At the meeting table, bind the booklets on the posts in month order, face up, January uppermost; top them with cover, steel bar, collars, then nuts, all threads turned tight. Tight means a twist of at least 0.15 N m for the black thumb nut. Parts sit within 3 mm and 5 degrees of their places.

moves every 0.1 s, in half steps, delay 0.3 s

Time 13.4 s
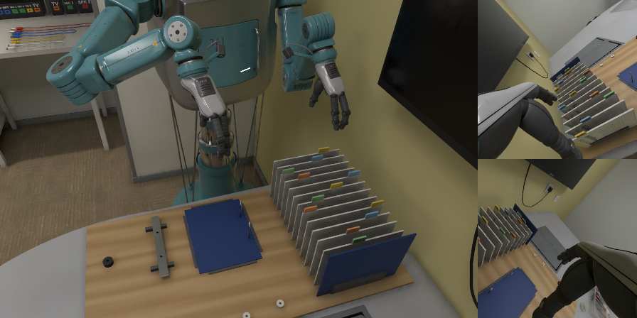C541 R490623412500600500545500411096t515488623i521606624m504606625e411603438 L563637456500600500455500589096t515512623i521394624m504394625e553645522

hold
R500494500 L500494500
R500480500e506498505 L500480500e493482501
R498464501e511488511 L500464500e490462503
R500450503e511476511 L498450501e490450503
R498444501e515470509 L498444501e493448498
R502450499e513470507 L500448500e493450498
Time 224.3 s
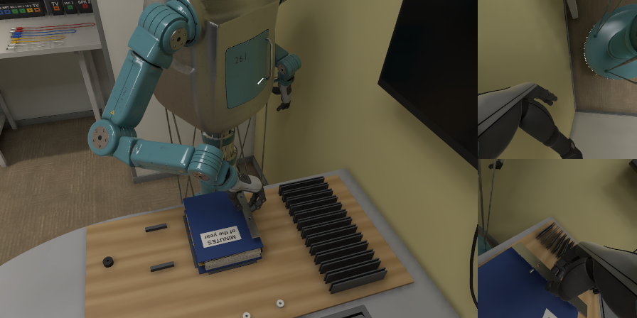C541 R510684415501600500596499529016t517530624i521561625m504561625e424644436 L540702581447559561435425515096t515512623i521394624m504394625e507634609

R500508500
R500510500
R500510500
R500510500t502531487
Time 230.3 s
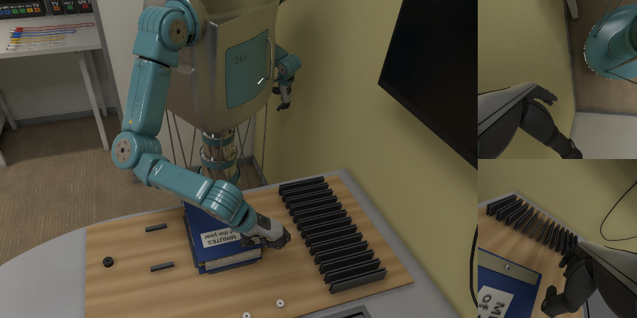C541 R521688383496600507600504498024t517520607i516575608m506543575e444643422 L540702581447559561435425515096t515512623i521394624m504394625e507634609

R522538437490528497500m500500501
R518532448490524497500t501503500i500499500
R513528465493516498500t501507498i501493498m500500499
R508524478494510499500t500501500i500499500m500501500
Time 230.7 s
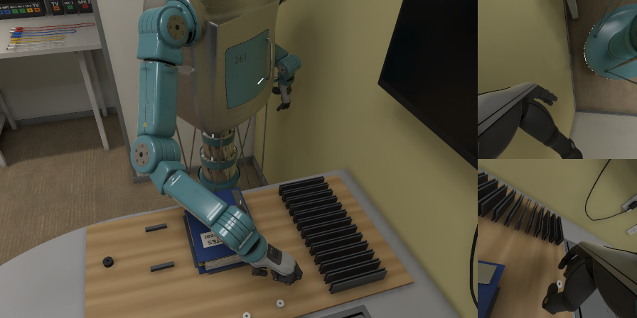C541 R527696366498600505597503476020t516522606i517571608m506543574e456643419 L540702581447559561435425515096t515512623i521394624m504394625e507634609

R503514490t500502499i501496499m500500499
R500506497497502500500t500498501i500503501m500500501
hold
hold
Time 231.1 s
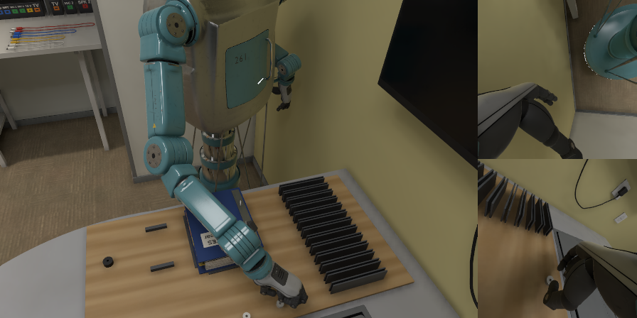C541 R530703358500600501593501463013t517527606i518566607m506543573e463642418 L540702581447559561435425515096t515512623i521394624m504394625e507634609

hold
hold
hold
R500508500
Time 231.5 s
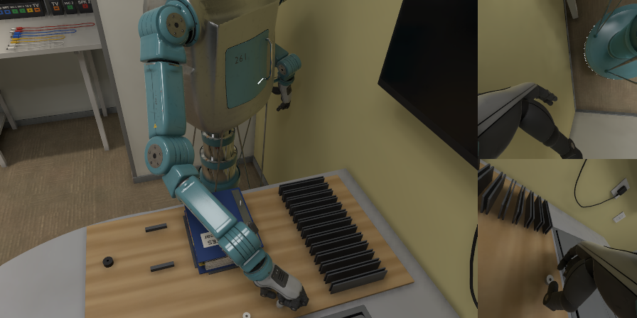C541 R530703357500600500593500463016t517525606i518569608m506543574e463642418 L540702581447559561435425515096t515512623i521394624m504394625e507634609

R498518501
R498520501
R500520500
R502518499
R500514500
R500508500
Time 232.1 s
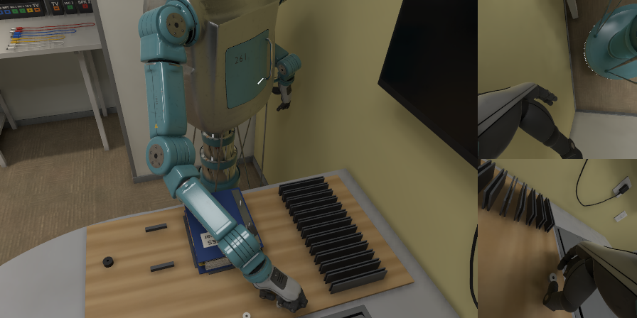C541 R530706358500600500593500463016t517525606i518569608m506543574e464643419 L540702581447559561435425515096t515512623i521394624m504394625e507634609

hold
hold
Rt500503500i500497500
Rt500505500i500495500
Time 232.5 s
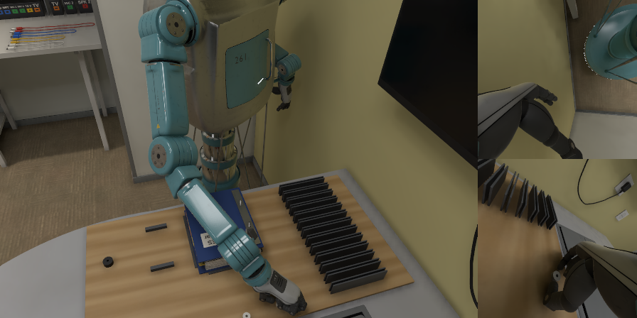C541 R530709357500600500593500463016t517525606i518569608m506543574e465643419 L540702581447559561435425515096t515512623i521394624m504394625e507634609

hold
Ri500495500
Ri500495500
Rt501502500i501495500
Rt501502500i501495500
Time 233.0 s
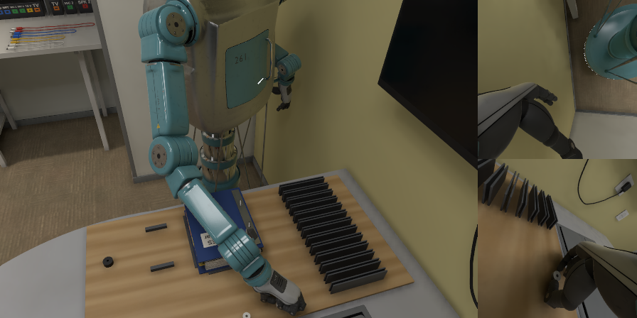C541 R530709357500600500593500463010t517529607i518565608m506543574e465643419 L540702581447559561435425515096t515512623i521394624m504394625e507634609

Rt500499499i500499499
Rt500502498i500498498m500500498
Rt500505497i501496497m500500497
Ri501495498m500500497
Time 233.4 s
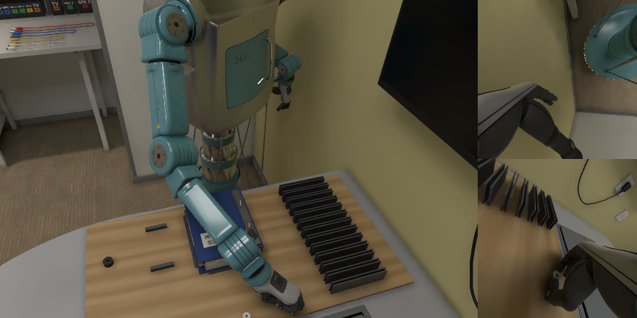C541 R530709357500600500593500463006t518531607i518561608m506543574e465643419 L540702581447559561435425515096t515512623i521394624m504394625e507634609

Rt500505498i501494498m500500497
Ri501493498m500500497
Rt500505498i501493497m500500497
Rm500500497
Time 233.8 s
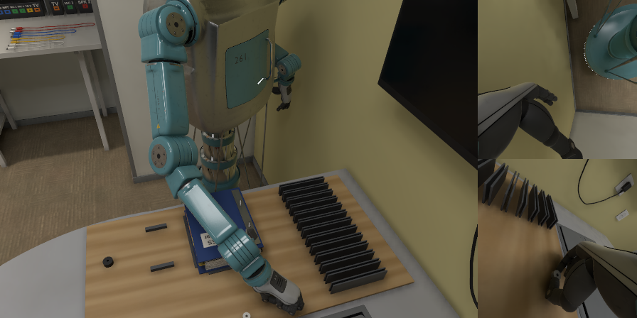C541 R530709357500600500593500463005t518532605i518560607m506544572e465643419 L540702581447559561435425515096t515512623i521394624m504394625e507634609

R498498501
R496486508503500500500m500500497
R495470519506498501500
R488456537508498501500m500500497
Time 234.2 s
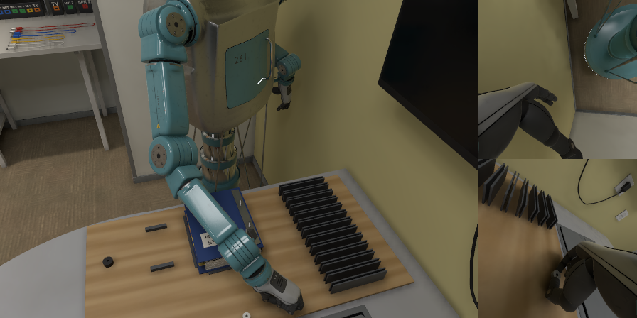C541 R530709357500600500593500463004t518533606i518560608m506544568e465643419 L540702581447559561435425515096t515512623i521394624m504394625e507634609

R480450553510498503500e452516519
R476448564508496501500
R474448571507496502500m500501499
R470454579
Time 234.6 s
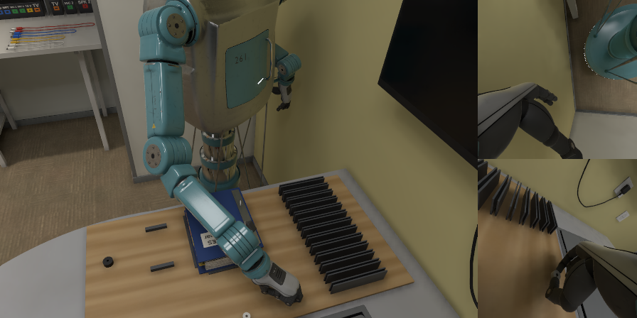C541 R529703362499600503593502463004t518533606i518560608m506544565e460644420 L540702581447559561435425515096t515512623i521394624m504394625e507634609

R468462586503500500500
R467470591499500498500
R467476591496502498500
R470484582493502498500e448512560
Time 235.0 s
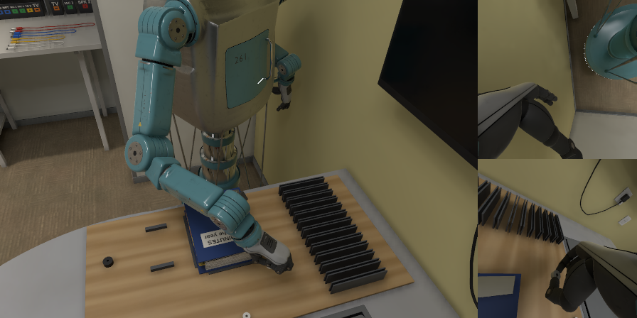C541 R523693376497600507594505465004t518533606i518560608m506544563e447647426 L540702581447559561435425515096t515512623i521394624m504394625e507634609

R474488568493502498500
R482494552496502498500
R487498538497502500500
R491504527497502500500
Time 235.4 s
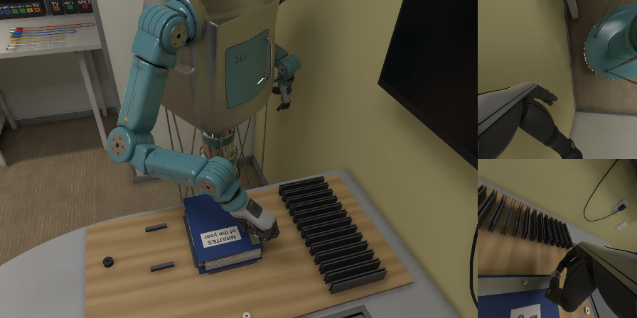C541 R516688395499600504593502464005t518533606i518560608m506545563e434650438 L540702581447559561435425515096t515512623i521394624m504394625e507634609

R495508519
R497506510
hold
hold
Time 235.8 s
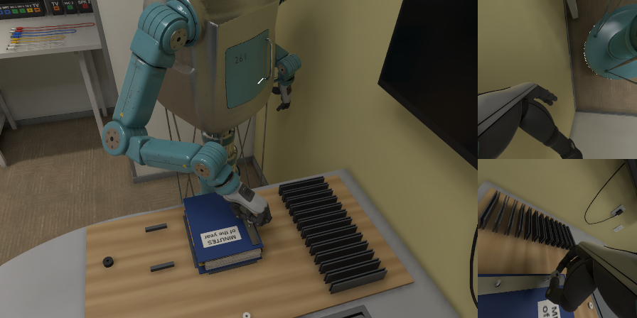C541 R513687404500600501593500462005t518533606i518560608m506545563e428650445 L540702581447559561435425515096t515512623i521394624m504394625e507634609

hold
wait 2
Rt499504498i502492496
hold
hold
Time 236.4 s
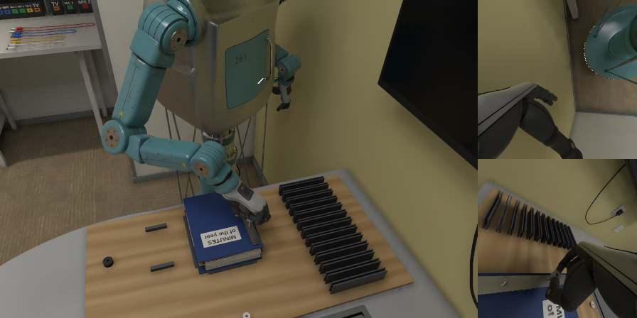C541 R513688405500600500593500463005t518533606i518560608m506545563e428650447 L540702581447559561435425515096t515512623i521394624m504394625e507634609

R500502500
R499506498
R499508498
R499508498
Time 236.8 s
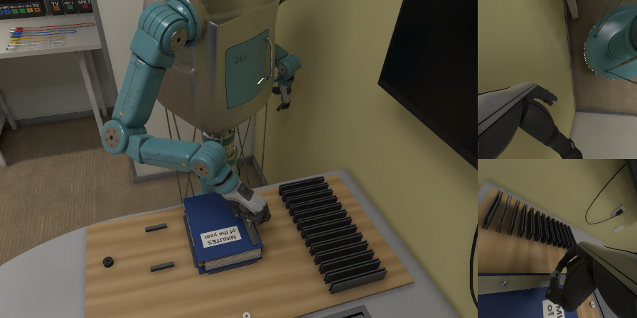C541 R513688405500600500593500463005t518533606i519560608m506545563e428650447 L540702581447559561435425515096t515512623i521394624m504394625e507634609

R500508500
R500508500
R500510500
R500512500
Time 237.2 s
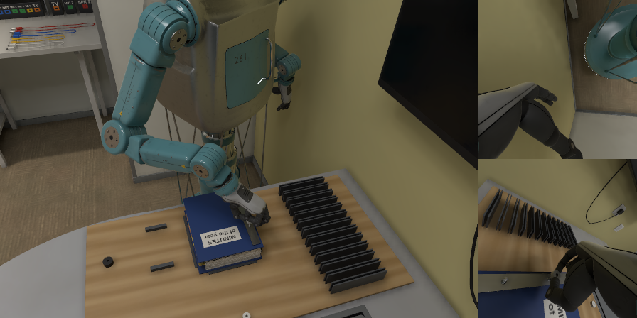C541 R512689404500600501593500462005t518533606i519560608m506545563e428650447 L540702581447559561435425515096t515512623i521394624m504394625e507634609

R500512500
R500512500
R500512500
R500512500
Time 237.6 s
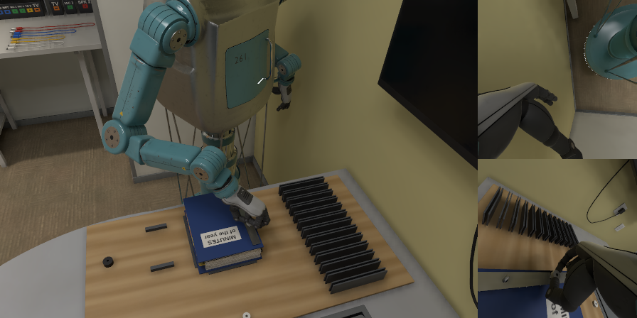C541 R512691404500600500593500463005t518533606i519560608m506545563e428651447 L540702581447559561435425515096t515512623i521394624m504394625e507634609

R500508500
R501504502
hold
hold
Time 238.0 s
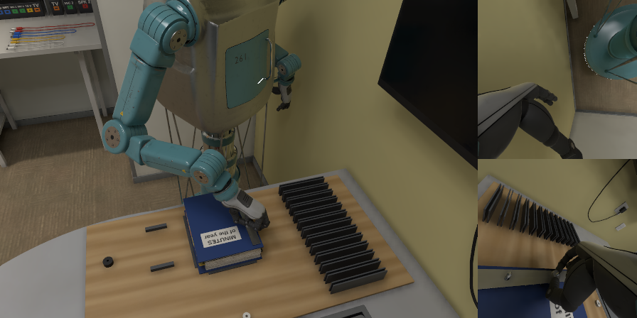C541 R512694404500600501593500462005t518533606i519560608m506545563e428651448 L540702581447559561435425515096t515512623i521394624m504394625e507634609

hold
Rt500502499i500496498
Rt501500500i500499500
Rt500499500i500501500
Rt499498500i500502500
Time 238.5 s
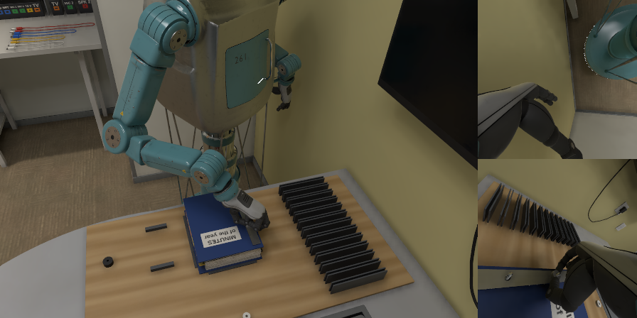C541 R512694405500600500593500463005t518533606i519560608m506545563e428651448 L540702581447559561435425515096t515512623i521394624m504394625e507634609

Rt499497501i500503500
Rt500496501i500503500
Rt499493500i499509500m500499504
Ri498509499m500500506
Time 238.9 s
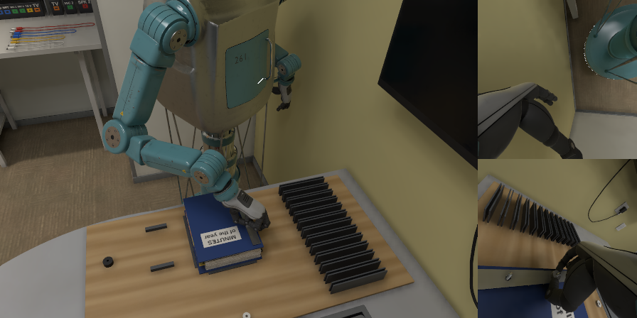C541 R512694405500600500593500463007t518531607i519561608m506545563e428651448 L540702581447559561435425515096t515512623i521394624m504394625e507634609

Ri498506499m500500506
Rt500500499i499500500m500500506
R500490500t500501500m500499505
R500474500
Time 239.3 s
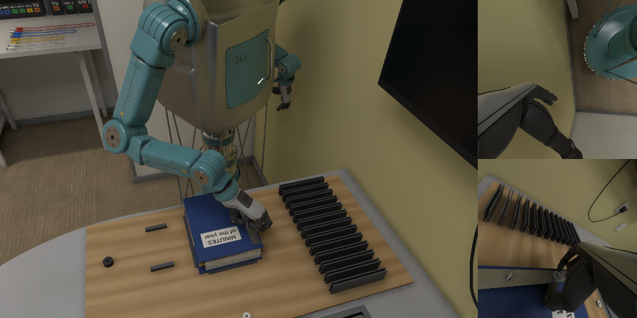C541 R512694405500600501593500463018t517524607i517570607m506544568e428651448 L540702581447559561435425515096t515512623i521394624m504394625e507634609

R501468484t500501500m500500502
R504474459504500502500t500503499i500497499m500501500
R505488431508498504500t500500499i500499500m500500501
R503500406510496503500t501500500
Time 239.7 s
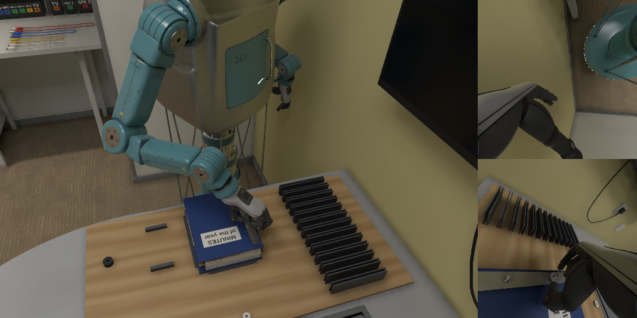C541 R512691404500600500593500463017t517525607i517569608m506543573e428651447 L540702581447559561435425515096t515512623i521394624m504394625e507634609

R499510394508496501500t500499500
R498516393
R496522400e543486451
R494528404
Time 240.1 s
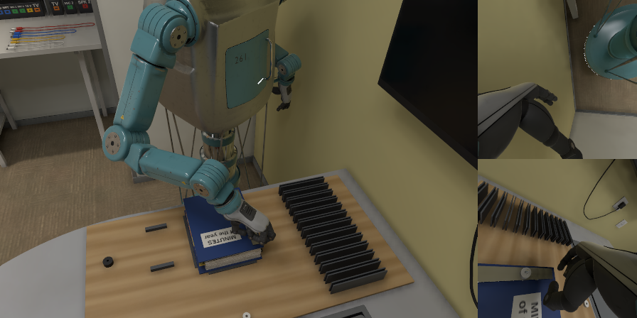C541 R513689389498600506593504464015t517525606i517568608m506543574e432648436 L540702581447559561435425515096t515512623i521394624m504394625e507634609

R492534408496500498500
R490534412493502498500
R490532425492504499500
R491526439492504499500
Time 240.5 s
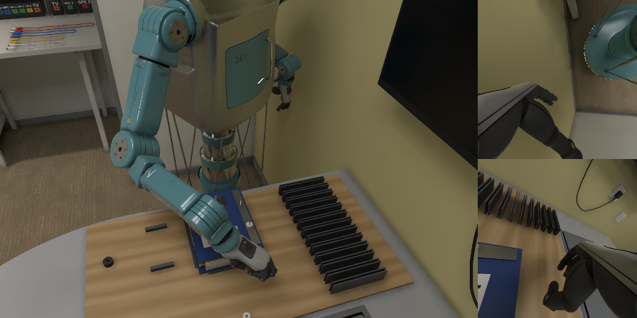C541 R512694368498600507594504465015t517525606i517568608m506543574e441644424 L540702581447559561435425515096t515512623i521394624m504394625e507634609

R493524458492502499500
R495522474494502499500
R496518485496502501500
hold
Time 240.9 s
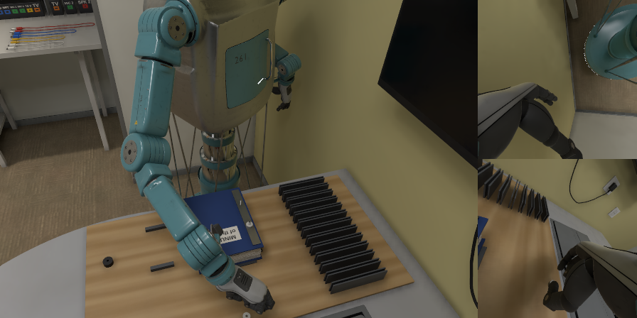C541 R510700353500600502593501463015t517525606i517568608m506543574e449641418 L540702581447559561435425515096t515512623i521394624m504394625e507634609

R499504498
hold
hold
hold
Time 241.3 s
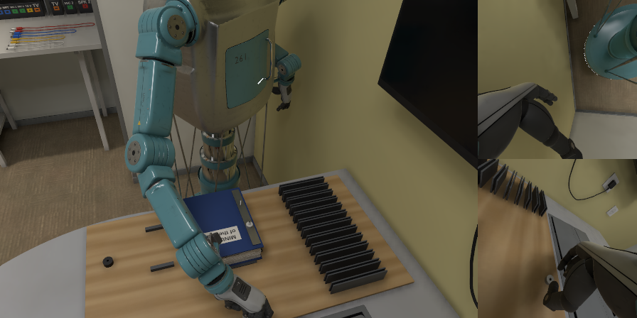C541 R510703350500600500593500462015t517525606i517568608m506543574e452641417 L540702581447559561435425515096t515512623i521394624m504394625e507634609

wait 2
R500508500
R502518499
R502520499
R502518499
R500518500
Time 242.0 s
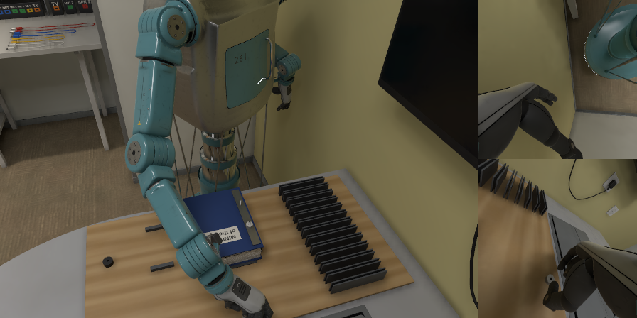C541 R510704350500600500593500462015t517525606i517568608m506543574e452641417 L540702581447559561435425515096t515512623i521394624m504394625e507634609

R500516500
R500510500
hold
hold
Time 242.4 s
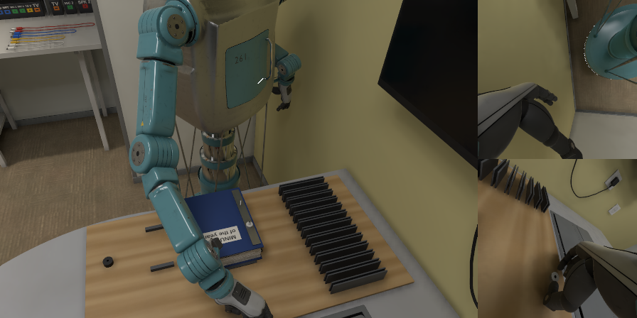C541 R510708350500600500593500462015t517525606i517568608m506543574e454641417 L540702581447559561435425515096t515512623i521394624m504394625e507634609

Rt500502500i500498500
Rt501504500i501495500
hold
Rt500504500i500495500
Ri500495500
hold
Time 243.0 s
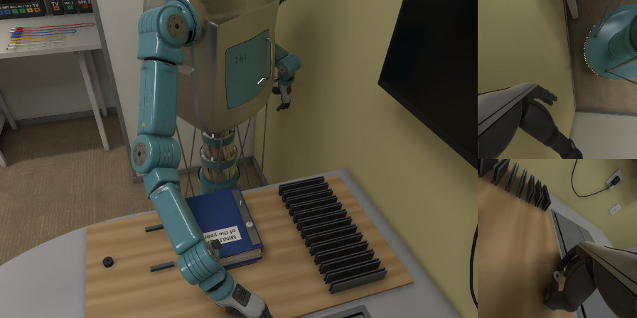C541 R510709350500600500593500462013t517527606i517566607m506543574e455641417 L540702581447559561435425515096t515512623i521394624m504394625e507634609

Rt500502500i500495500
Rt500499500i500499500
Rt500501499i500498499m500500499
Rt501504498i501496497m500500497
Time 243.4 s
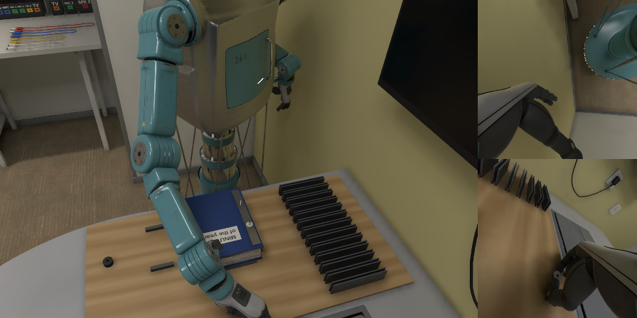C541 R510709350500600500593500462006t517531606i518561608m506543574e455641417 L540702581447559561435425515096t515512623i521394624m504394625e507634609

Rt501506498i501495497
Rm500500497
Rt500505498i501493498m500500497
Rm500500497
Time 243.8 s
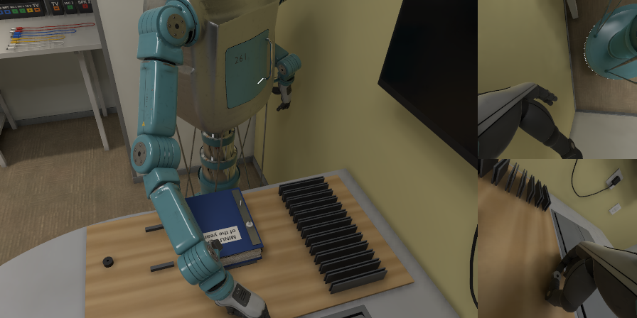C541 R510709350500600500593500462005t517531606i518560607m506543573e455641417 L540702581447559561435425515096t515512623i521394624m504394625e507634609

Ri501493497m500500497
R501498502m500500497
R503486513504496499500
R504470528507492499500m500500497
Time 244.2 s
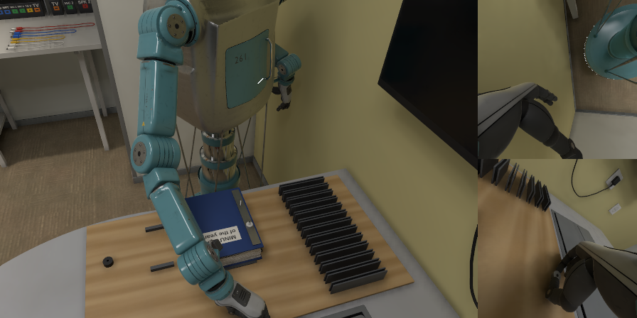C541 R510709350500600500593500462004t518532606i518560608m506543569e455641417 L540702581447559561435425515096t515512623i521394624m504394625e507634609

R503458553510488500500
R505452575512484499500
R506448589509482498500m500501498
R505444595508480497500
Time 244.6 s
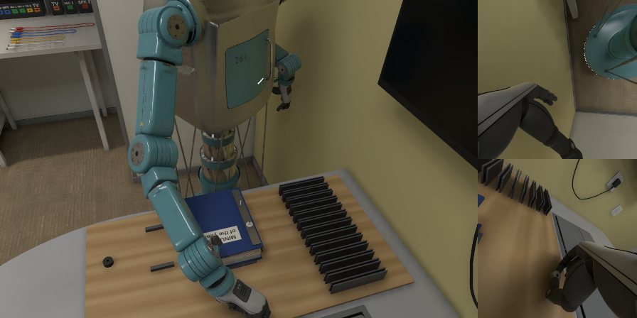C541 R510706352500600502594501465004t518532606i518560608m507543566e453641417 L540702581447559561435425515096t515512623i521394624m504394625e507634609

R504444603506480498500
R502448607503480498500
R500454614502482499500
R498462618500484500500e454508545
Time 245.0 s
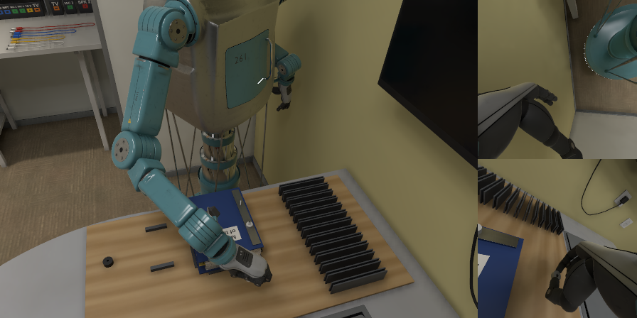C541 R511695370500600508597502477005t518532606i518560608m507544563e441643423 L540702581447559561435425515096t515512623i521394624m504394625e507634609

R494474623497484500500e456510554
R491486623494484499500
R488498608493488498500
R487506588493490498500
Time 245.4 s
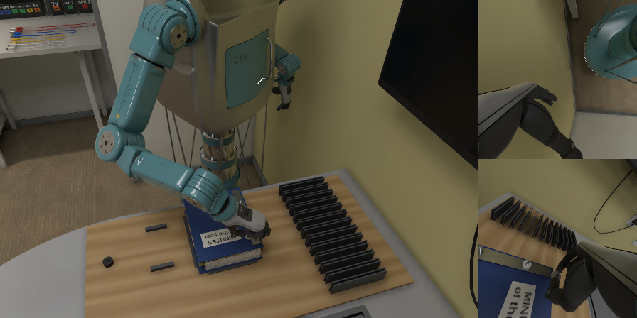C541 R511685394500600508599501490005t518532606i518560608m507544563e430644431 L540702581447559561435425515096t515512623i521394624m504394625e507634609

R489512567494492499500
R491514547496494501500
R493516530
R495516519499498498500
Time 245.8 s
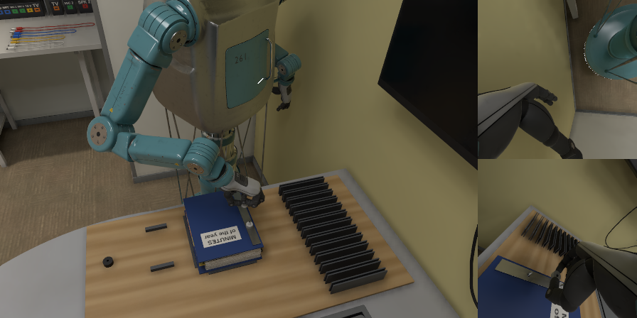C541 R509684416500600503600500499005t518532606i518560608m507544563e421645443 L540702581447559561435425515096t515512623i521394624m504394625e507634609

hold
R500504503500500500500
hold
hold
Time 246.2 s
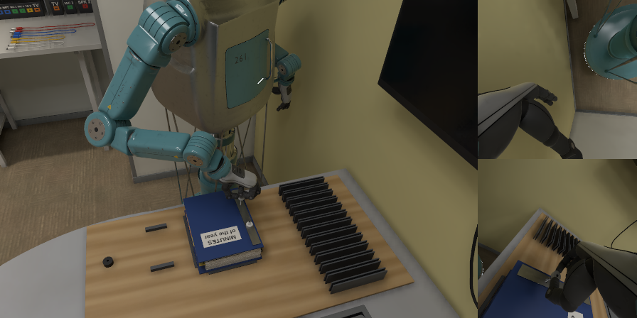C541 R507687424500600500600500502005t518532606i518560608m507544563e418645448 L540702581447559561435425515096t515512623i521394624m504394625e507634609

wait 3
R500502500
R500504497
R500506497
R500506500
